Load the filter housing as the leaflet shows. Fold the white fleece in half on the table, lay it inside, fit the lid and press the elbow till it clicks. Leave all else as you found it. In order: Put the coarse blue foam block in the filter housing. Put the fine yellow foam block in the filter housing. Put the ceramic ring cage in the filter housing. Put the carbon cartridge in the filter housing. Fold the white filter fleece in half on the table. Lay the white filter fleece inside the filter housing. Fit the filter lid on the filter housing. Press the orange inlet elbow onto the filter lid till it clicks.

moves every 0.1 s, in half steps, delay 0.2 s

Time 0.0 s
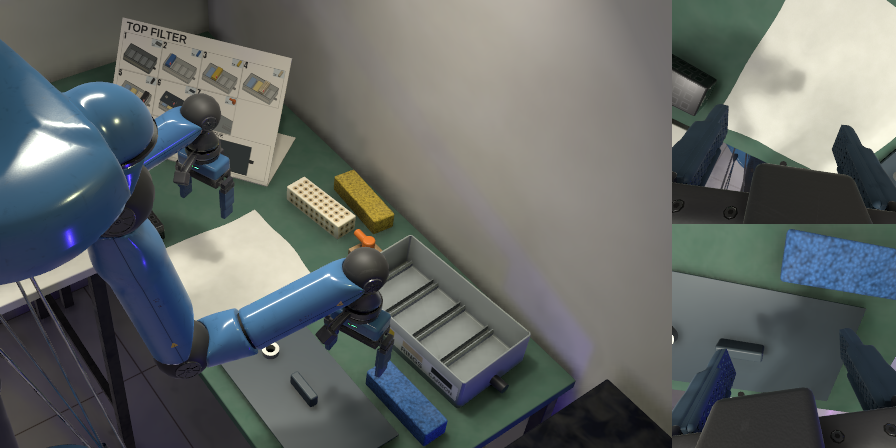C545 R522834503500600500584500446094e449799479 L446829594500600500584500446094e379789554

hold
R498500504500498500500 L496500502500498500500
R493500509502492500500 L487500507500494500500
R486500523502484498500 L472502515500486500500
R479500536504476496500 L458504524500476500500
R469500551506466497500 L438504534500466500500
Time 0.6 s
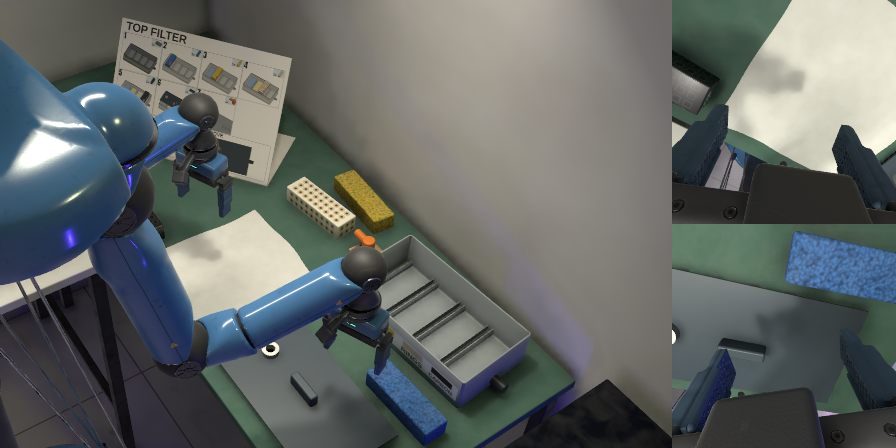C545 R520834505500600501587500451094e448799479 L443830595500600500587500451094e377790554

R462498565506456499496 L422506543500458500496
R455500576508448499500 L413508550500452500500
R452502582510444499500 L407508553500448500500
R450502584510442499500 L403508553500446500500
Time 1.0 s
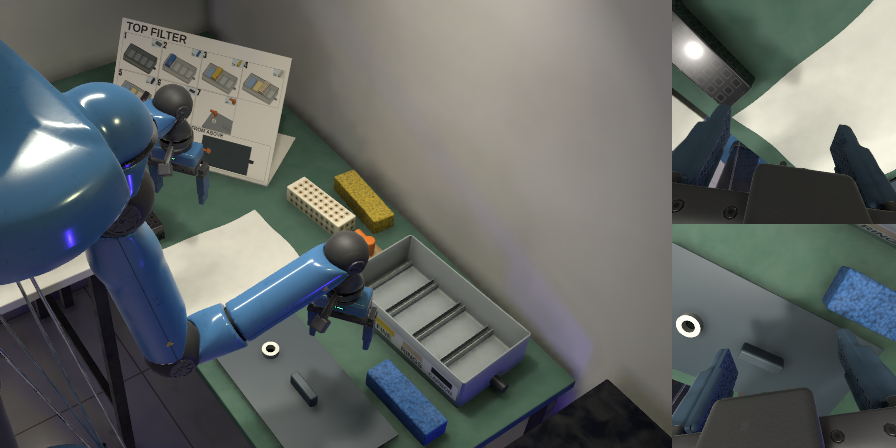C545 R512834519501600506598500482090e444800480 L427831605500600500598500479090e368794555

R450500584512442501497 L403508553500446502497
R448500583512444503500 L402506555500446502500
R450500584510444503500 L403506553502446500500
R448500583510442503500 L403508553502446500500
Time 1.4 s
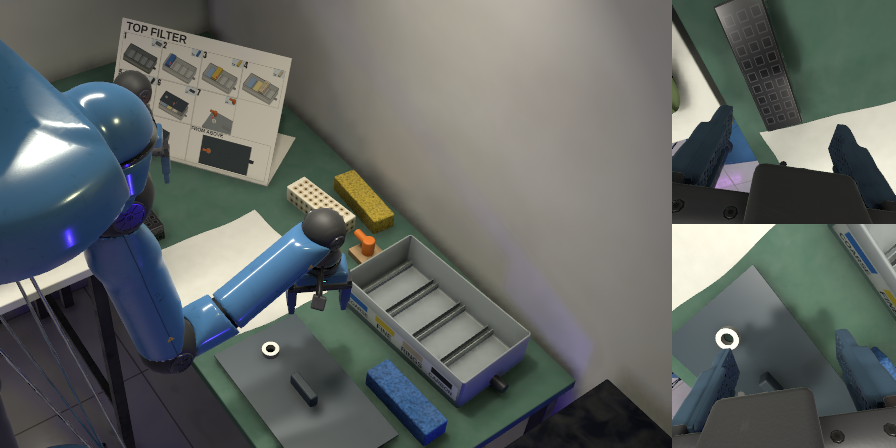C545 R501835537496599513597500525087e443800482 L406833616500600499598500521087e359796555

R448500581510442505497 L401508553500446502497
R448500581509442507500 L400506555500444502500
R446502581509442507500 L402506555500444500500
R446500581507444509500 L402506555500444500500
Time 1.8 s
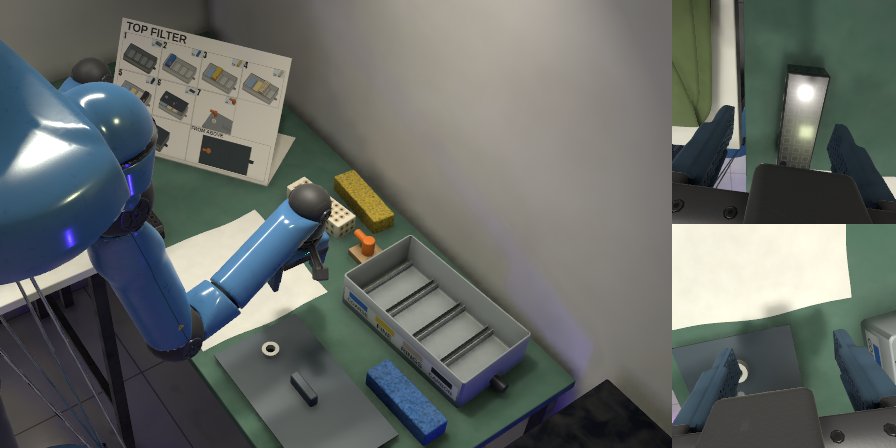C545 R489835556486598516576500565084e446798489 L384834628500600500581500559084e353796558

R448500579507444509497 L402508555502446502497
R448500577505444509500 L405508553502448502500
R451500572505448509500 L411506548500450502500
R458498562503454508500 L424504541500456500500
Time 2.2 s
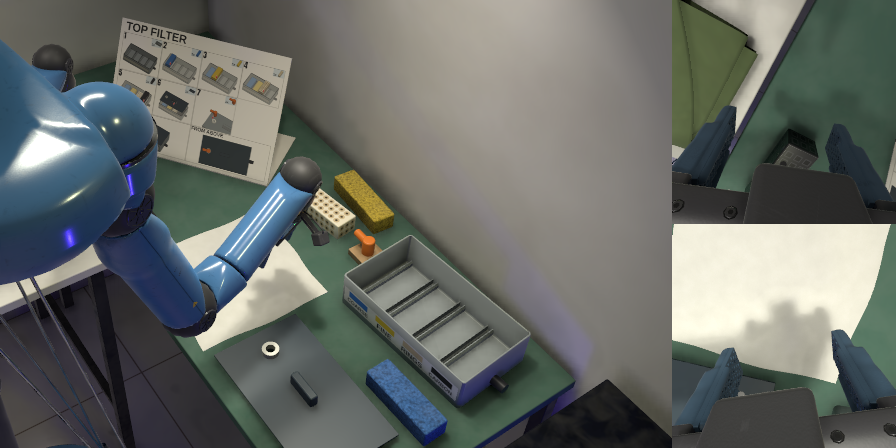C545 R477835573474596512542500591081e450795501 L362836640500600500550500587081e347795564

R467498549503464506500 L438504534502466500500
R477500534502474504500 L458502524502476502500
R486500521502484502500 L473500513500484502500
R493498509502492502500 L487500507
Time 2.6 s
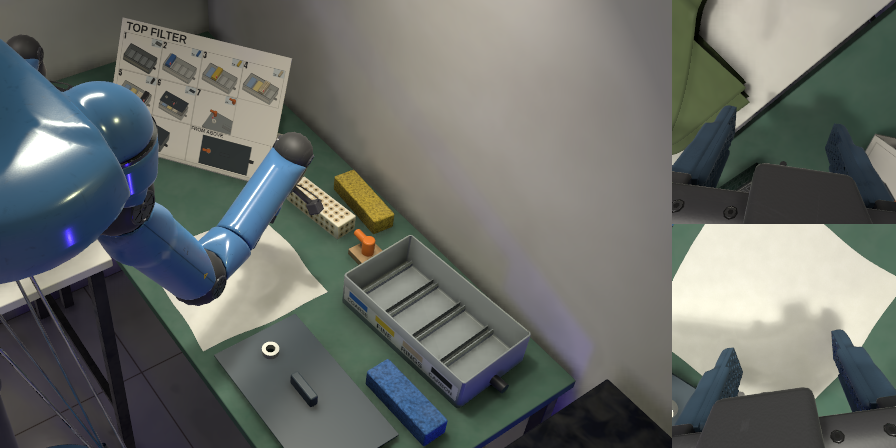C545 R470835585467594504514500599081e452790511 L348837648500600500524500597081e343793569

L496500502500498500500
hold
hold
hold
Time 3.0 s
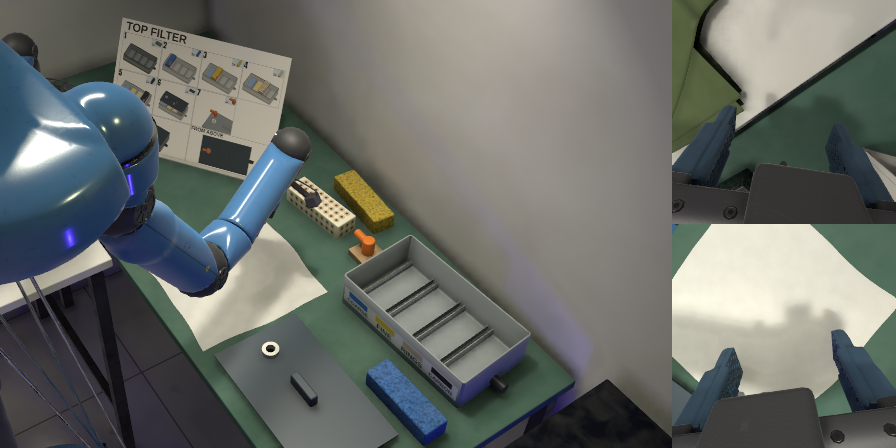C545 R469835586466594504510500599081e452789513 L347838649500600500521500598081e343792570

R500500500 B501499497
B504498489
B507496477
B510494466
B513491456
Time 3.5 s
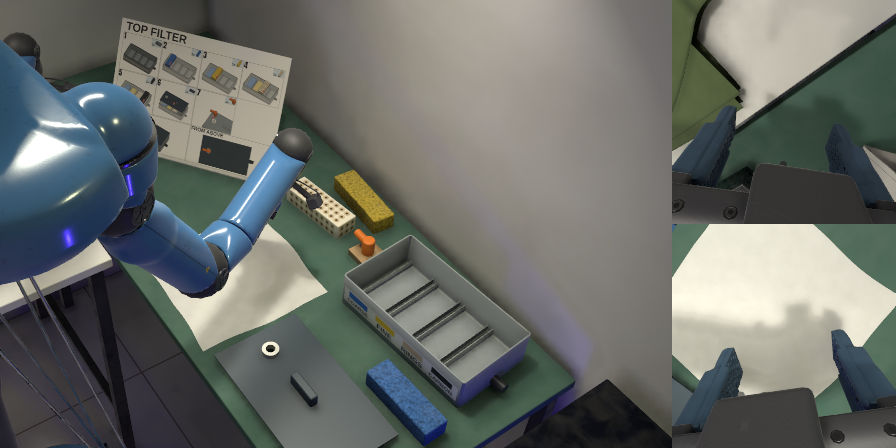C545 R471835584466594505513500599081e455789511 L351838650500600500523500597081e347792572

B517489448
B519488440
B520487433
B521486427
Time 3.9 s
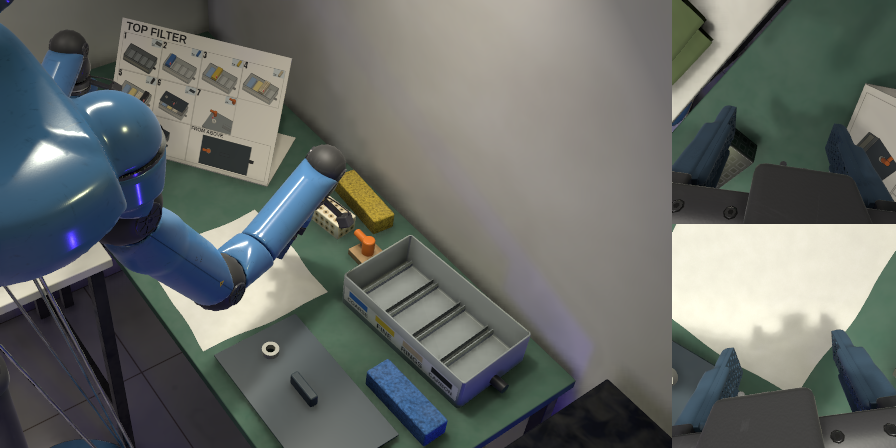C545 R492835573467594509527500596081e465789502 L382838655500600500537500593081e369792579

B522485424
B523484423
B523484423
B523485425
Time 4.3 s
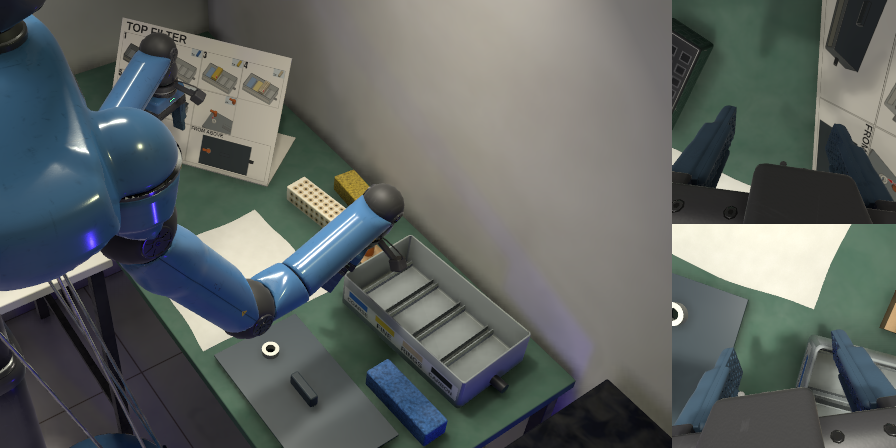C545 R519835549470594517548500588081e478789485 L430838653500600499557501582081e401792582

B522486428
B520487433
B518488439
B516489446
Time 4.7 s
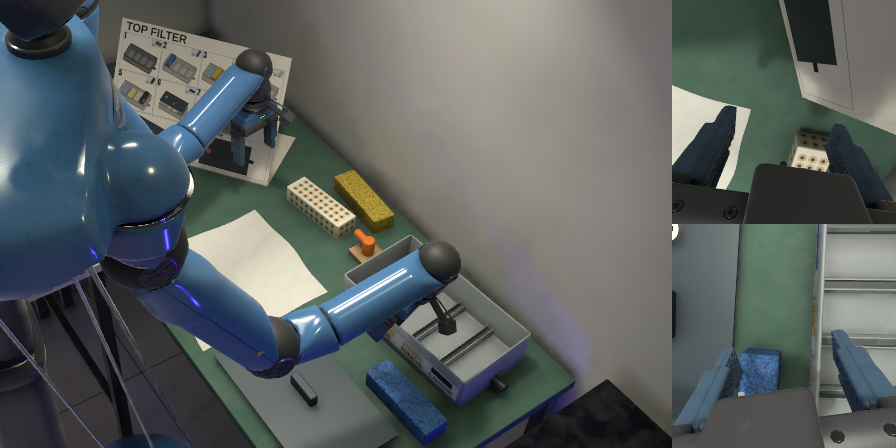C545 R541836519474594523566500575081e486789466 L478838641499600500574501568081e433792578

B513491455
B510494466
B507496476
B504498488
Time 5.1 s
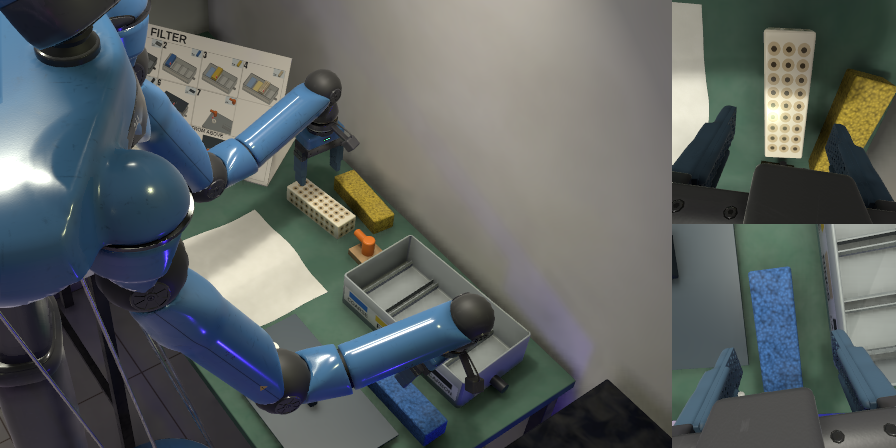C545 R552836495478594527577500564081e489789454 L508838626499600500583501555081e452792572

hold
hold
hold
hold
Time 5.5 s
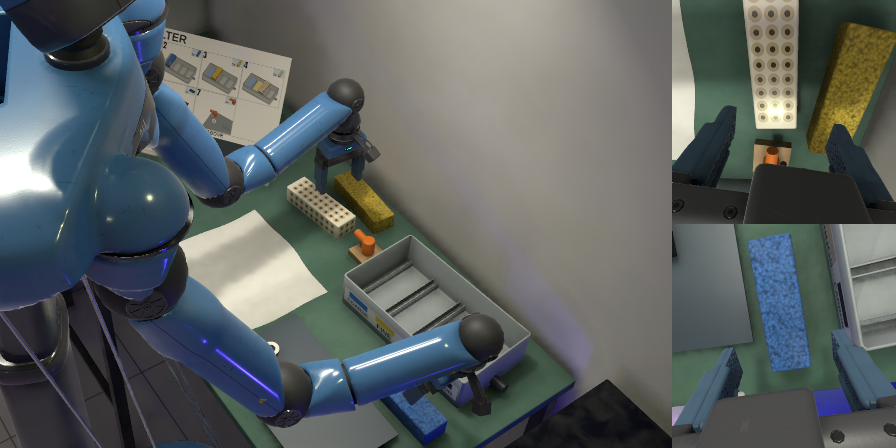C545 R553835491479594527579500561081e489789452 L514838622500600500585501553081e455792571

hold
R500510498500500500497
R500522500
R498538502
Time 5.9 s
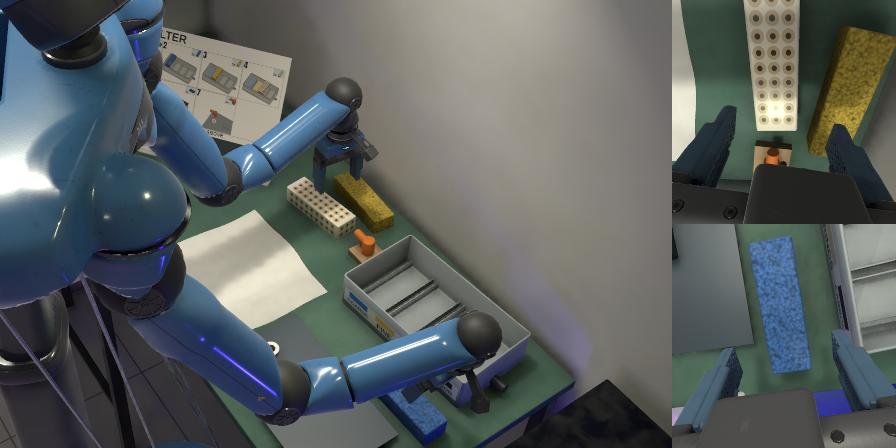C545 R553836491479594527579500561081e489789452 L514838622500600500585500553081e455792571

R498552502500500500495
R496562502
R498562502
R498558500
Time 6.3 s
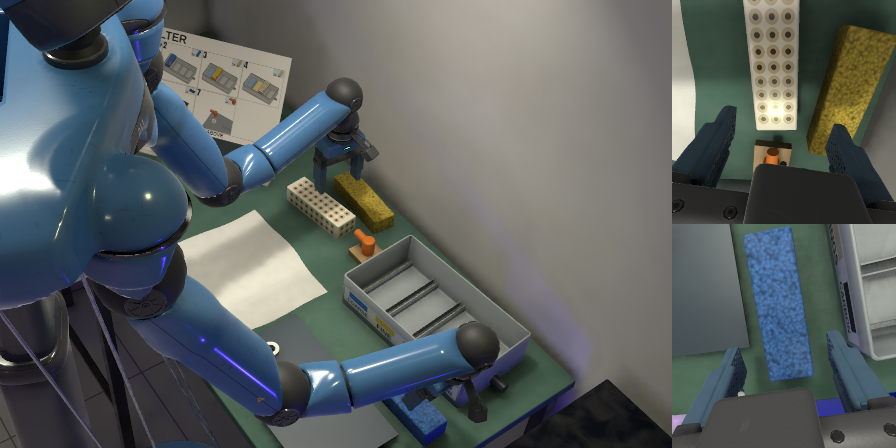C545 R553845491479594527579500561073e488789452 L514838622500600500585500553081e455792571

R500552500500502500495
R500540500
R500524500500500498463
R500510500
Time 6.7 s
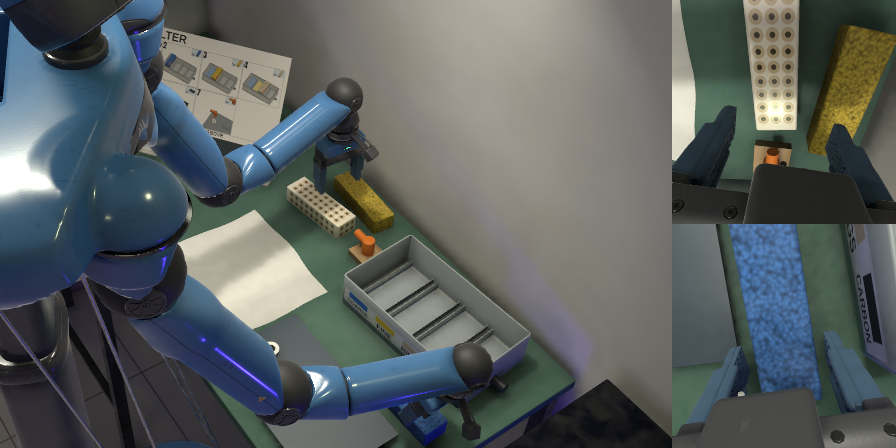C545 R552858491478594527579500561068e490789452 L514838622500600500585500553081e455792571

hold
hold
hold
hold
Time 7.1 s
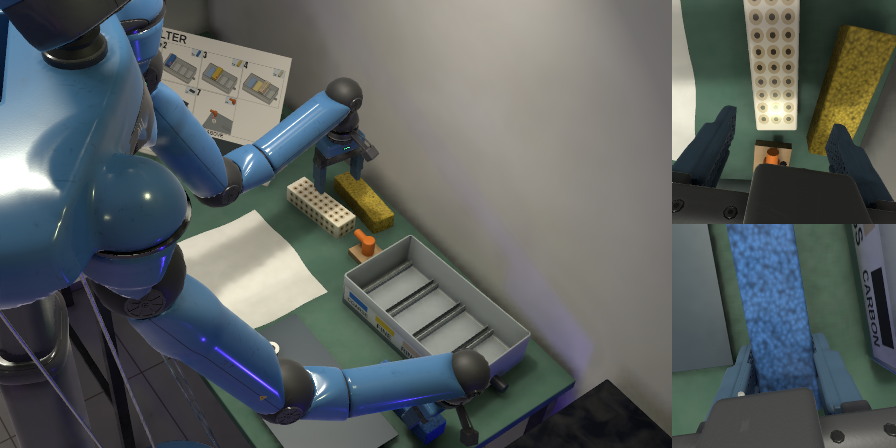C545 R552860491479594528579500561043e490789452 L514837622500600500585500553081e455792571

L502500500
R498490500498500500500 L508504505
R498474502498502500500 L517510512
R491452509500510500500 L534520523
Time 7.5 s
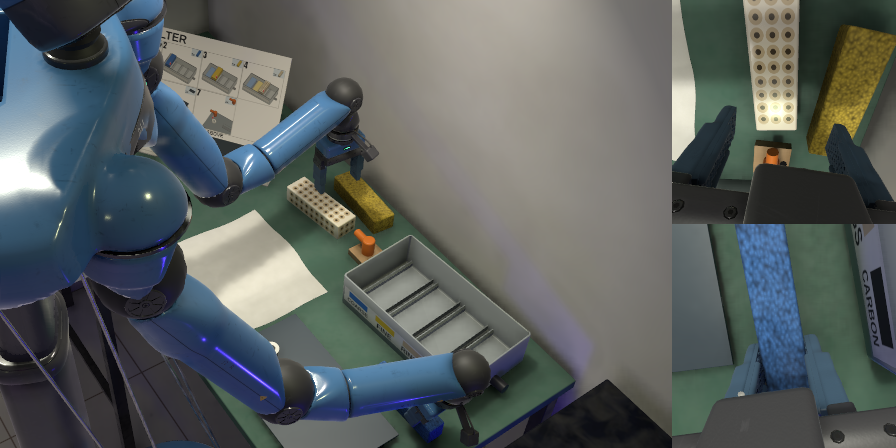C545 R552859491479594528579500561035e489789452 L514838623500600500585500553081e455792571

R480436520502520502500 L549530533
R469426535504534502500 L555534537
R457424548504546504500 L553532535
R456430562504552504500 L540522526502502498500
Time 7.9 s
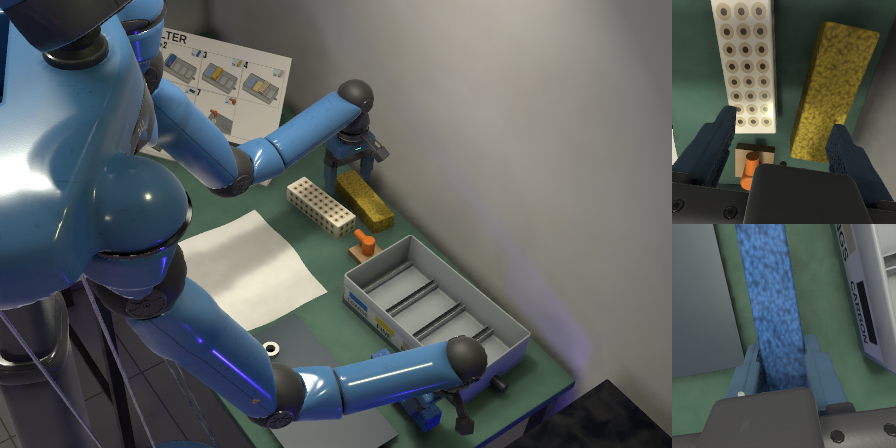C545 R550848494482594530586500552035e482793452 L523843628499600499585501553081e464786578

R461438575504556502500 L525512516
R471454590502558502500 L511506507
R482470601500558500500
R492482610498558500500
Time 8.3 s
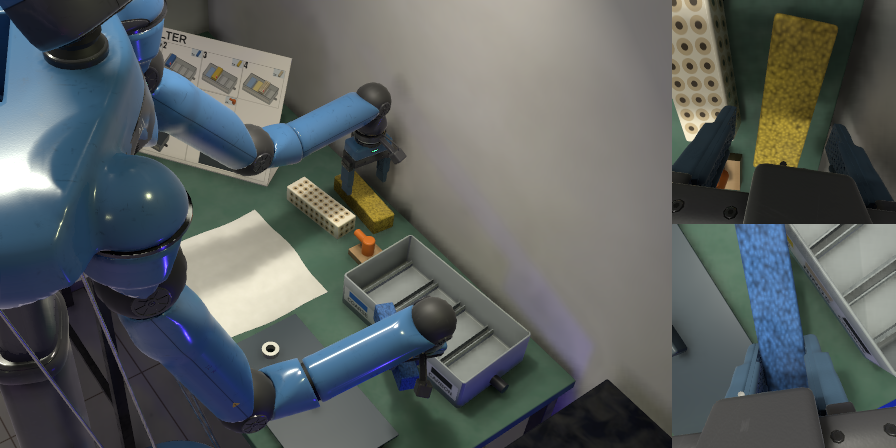C545 R541834509495593537599500514035e473796454 L530848633500600500585500552081e469780582

R497492612498558500500
R497500612498558500500
R496504608498558502500
R494506602500556502500
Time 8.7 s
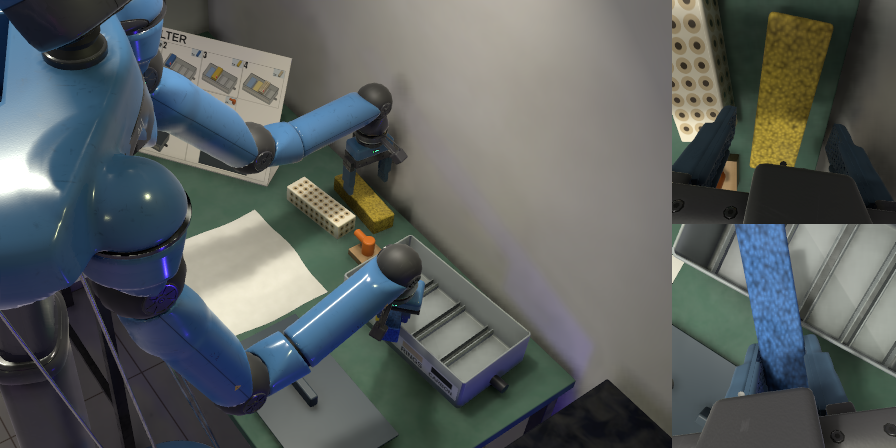C545 R539831533510594534595500470035e474793464 L530848633500600500585500552081e469781582

R493510592500552500500
R495512574500544500500
R497510556500534500500
R496506538500522500500
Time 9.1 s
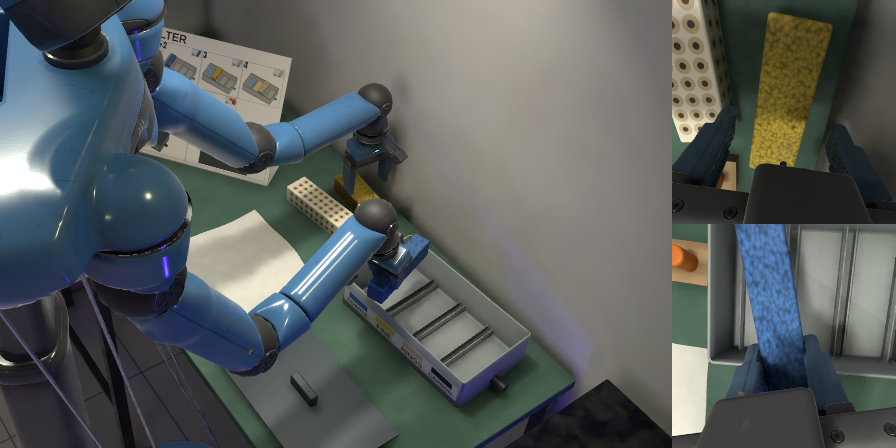C545 R538833555522594526576500435035e476787478 L530848633500600500585500552081e469781582

R498504522500514500500
hold
hold
R500500498
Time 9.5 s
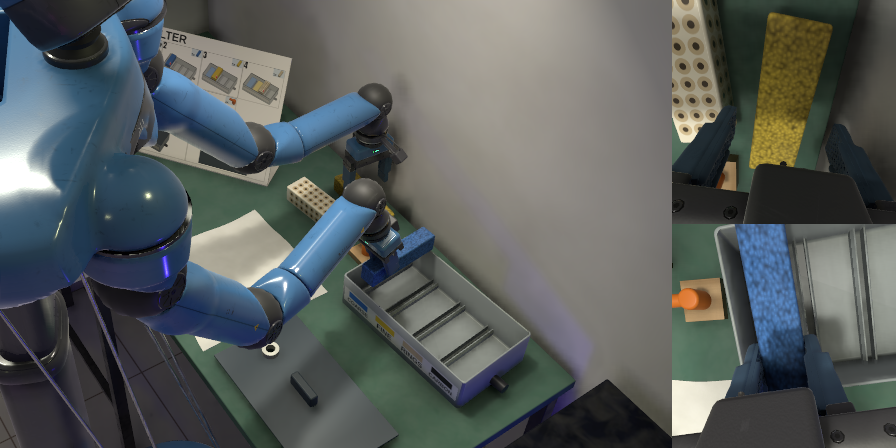C545 R537834562526594522565500424035e477784483 L530848633500600500585500552081e469781582

hold
hold
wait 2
L500498502
hold
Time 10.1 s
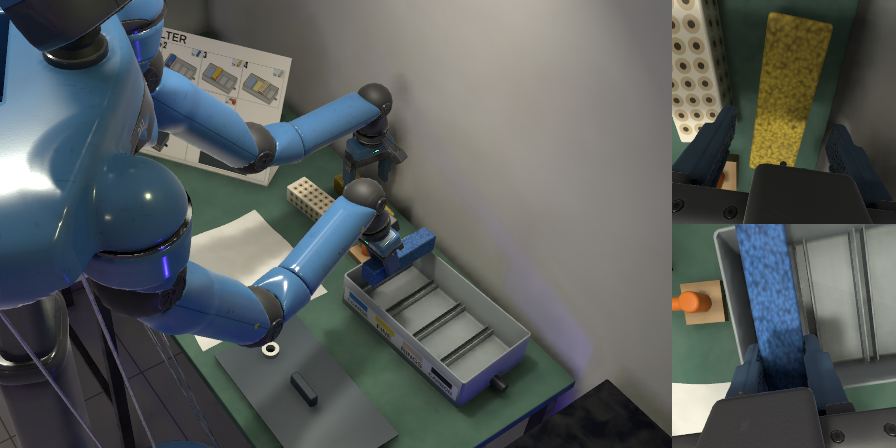C545 R537834562526594522565500424035e477784483 L530848633500600500585500552081e469781582

hold
hold
R496510500502500498500 L498506498500500500497
R492522499 L498514498500500500495
R492540499 L498520498
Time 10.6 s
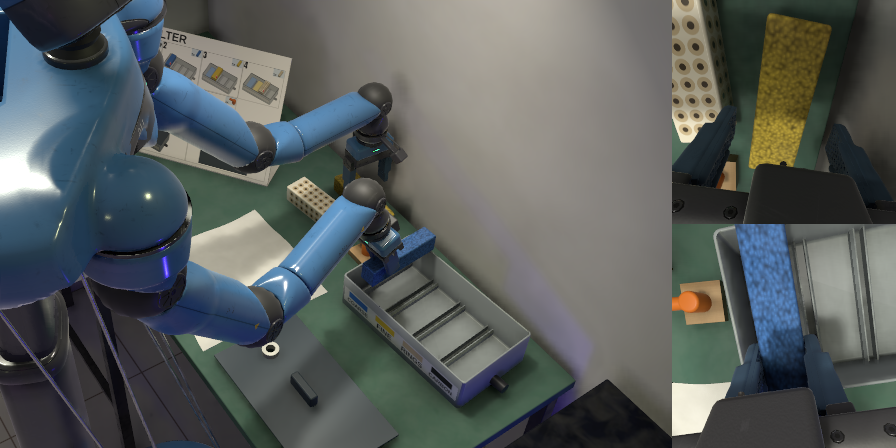C545 R537835562526594523565500424035e476784483 L530848634500600500585500552081e469780582

R496556500 L498522500
R500566500 L498528500
R500564500 L500532500498500500494
R500552500 L500530500
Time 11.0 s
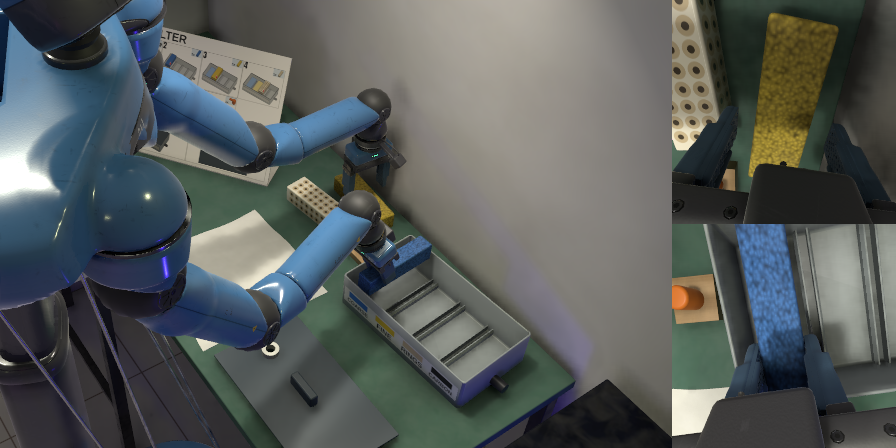C545 R536845562526594523565500424035e476784483 L530853633500600500585500552076e470780583

R500540500 L498524500
R500530500 L498518498
R498522500500500500528 L500512500500498500461
R498512500 L500506500
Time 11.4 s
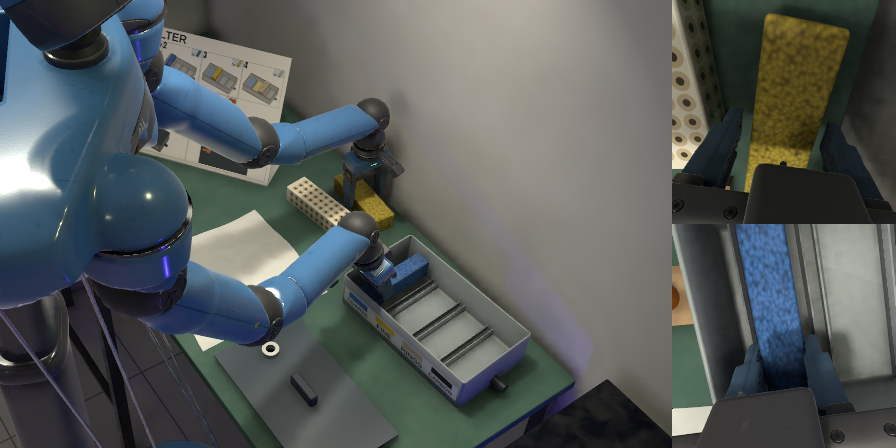C545 R536856562526594523565500424035e477783484 L530859633500600499585501552070e471778584

hold
hold
hold
hold
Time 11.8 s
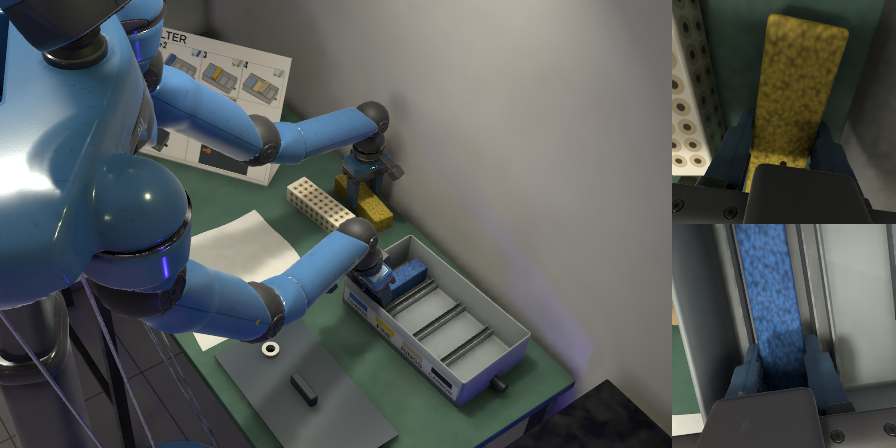C545 R536858562526594523565500424049e477782485 L530860633500600499585500553044e471778584

hold
hold
R500498500 L500502500
R500488500 L500490500
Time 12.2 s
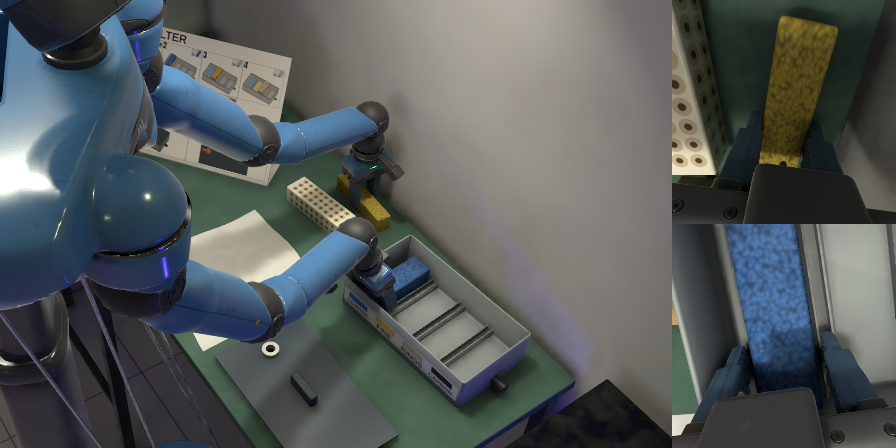C545 R536858562526594523565500424063e477783485 L530860633500600499585500553035e471778584

R500474500 L500476496500502500500
R500450500 L507454485500510498500
R500430498 L513438465500520498500
R501414494 L520432440498532498500
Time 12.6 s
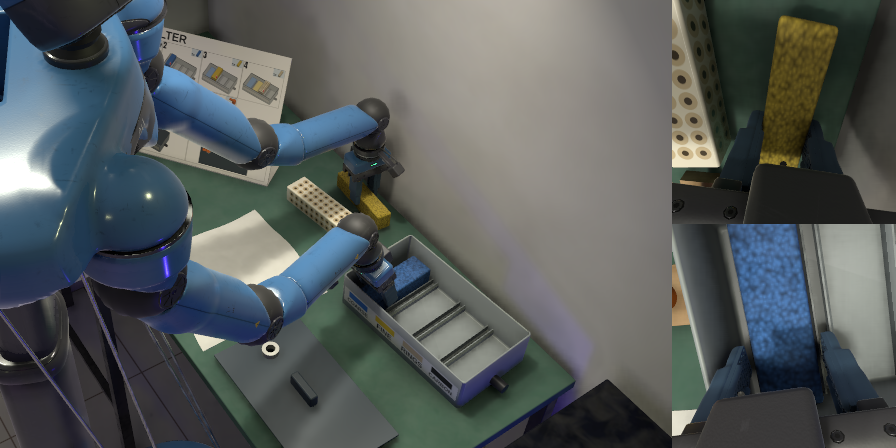C545 R536852562526594523565500424063e476784483 L530855632500600499587500550035e470780582

R502410484498496500503 L528436420496544498500
R511436451494484499500 L533440411496550498500
R520466416488472501506 L533446405496552498500
R524484396486466501500 L534456397498552500500
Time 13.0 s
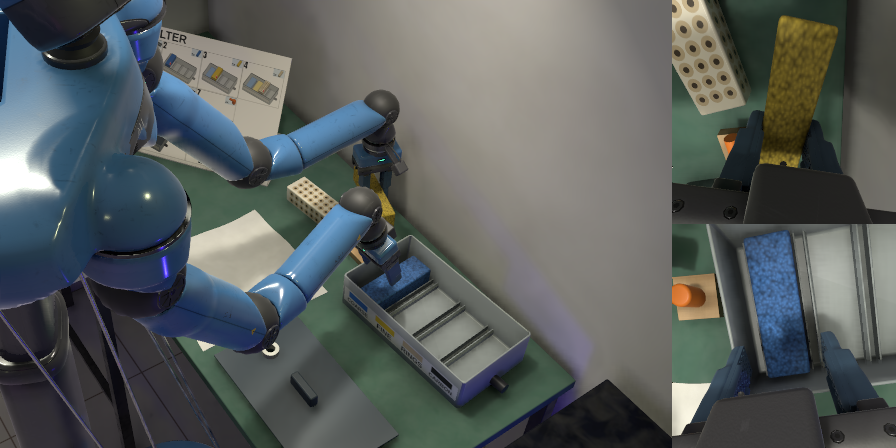C545 R537835557525594523569499427063e475786479 L536841616502600498598498522035e468785574

R526490390486464499508 L534464393500552502500
R526494390484464498500 L532474391502552502500
R526492392484466497503 L532482393504552500500
R526492392484466497500 L532492393504552500500
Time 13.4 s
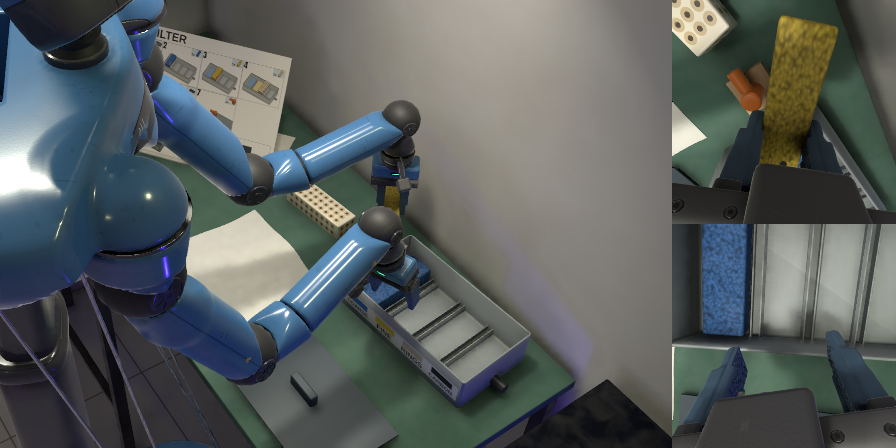C545 R543832531520596518587491452075e475791468 L544832590500600498597499477035e470787564

R524492392484464495500 L532498393502552500500
R526490392487464493500 L534506395500550500500
R526492394487466493504 L534510399500548500500
R523494408487470493500 L528510414500542500500
